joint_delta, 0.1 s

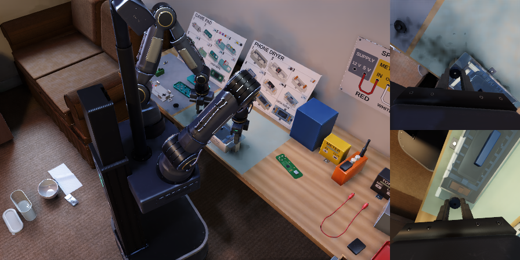R joints -9 37 10 116 -40 42 -83, 393 -104 858, 0 0 -100, 72 70 0, 26. L joints -26 31 -13 127 -26 31 86, 342 133 858, 0 0 -100, 74 -67 0, 25. Torso joints 499. Base. Camera -296 -962 2010, 34 62 -71, 88 -48 0

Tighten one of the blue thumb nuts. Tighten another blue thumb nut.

R438494425502560477741475 L571494584498430522274475 B500500500
